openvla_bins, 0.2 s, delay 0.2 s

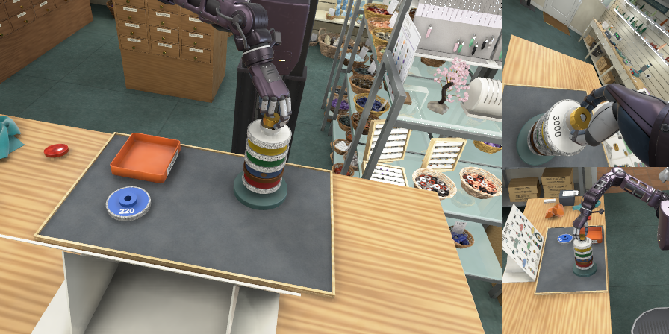R 45 -110 775, -10 74 66, 60 58 -56, 42, tips 14 12 104, 21 67 105, 5 67 105, -8 33 53, -18 33 48. Base. Camera 661, 10 -75 -66

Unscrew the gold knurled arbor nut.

127 128 128 119 190 184 133 128 128 128 128 128 128 128 128 128 128 128 130 128 128 129 128 128 128
